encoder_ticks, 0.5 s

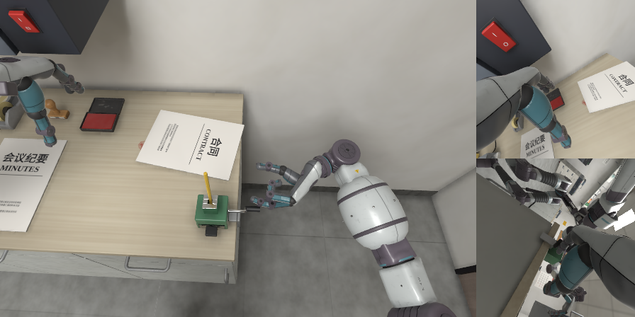R joints 75 52 -40 87 -28 99 4, 657 -218 24, 14 99 1, -99 14 0, 57, tips 21 5 153, 22 109 154, 9 54 93. L joints 132 56 -65 118 -105 97 -123, 693 222 272, 0 0 -100, -100 0 0, 119, tips 22 14 152, 30 -130 154, 6 -130 154. Torso joints 295. Camera 335 -181 711, 50 4 -86, 5 -100 -1
2902,2641,1598,3034,1732,3174,2096,57,21,5,153,22,109,154,9,54,93,3548,2689,1310,3385,852,3146,645,119,22,14,152,30,-130,154,6,-130,154,295

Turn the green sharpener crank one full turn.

2830,2701,1602,3124,1744,3131,2056,57,22,5,153,21,111,155,9,54,93,3548,2689,1310,3386,852,3146,645,119,22,14,152,30,-130,154,6,-130,154,295
